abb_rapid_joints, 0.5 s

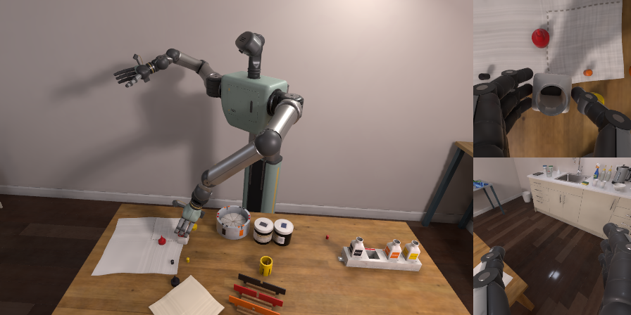R joints 87 126 -57 135 -47 -9 -155, 437 -559 608, 92 -22 -34, -22 -97 3, 126, tips 0 -75 145, 23 74 147, 0 74 147, -23 74 147. L joints 87 21 -130 86 -26 -4 -173, 591 52 83, 24 -33 -92, -84 -54 -2, 50, tips 0 35 145, 23 -33 146, 0 -33 147, -23 -33 147. Torso joints 831. Base. Camera 1212 829 1007, -69 -54 -49, -64 77 5
T_ROB_R: MoveAbsJ [87.0,125.8,-57.4,134.6,-46.6,-8.7,-154.6], vmax, fine, tool0;
T_ROB_R: g_MoveTo 126.1;
T_ROB_R: Set_thumb [0.0,-75.3,145.1];
T_ROB_R: Set_index [23.0,73.6,146.7];
T_ROB_R: Set_middle [0.0,73.6,146.7];
T_ROB_R: Set_ring [-23.0,73.6,146.7];
T_ROB_L: MoveAbsJ [87.4,21.1,-129.6,85.7,-26.1,-4.3,-172.6], vmax, fine, tool0;
T_ROB_L: g_MoveTo 50.5;
T_ROB_L: Set_thumb [0.0,34.9,144.8];
T_ROB_L: Set_index [23.0,-33.3,146.4];
T_ROB_L: Set_middle [0.0,-33.2,147.0];
T_ROB_L: Set_ring [-23.0,-33.3,146.8];
Set_torso [830.5];
Set_base [0.0,0.0,0.0];

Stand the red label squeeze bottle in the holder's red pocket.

T_ROB_L: g_MoveTo 27.8;
T_ROB_L: Set_thumb [0.0,24.8,143.1];
T_ROB_L: Set_index [23.0,-26.9,145.6];
T_ROB_L: Set_middle [0.0,-24.6,145.3];
T_ROB_L: Set_ring [-23.0,-25.8,145.9];
Set_base [-0.1,-0.1,0.0];
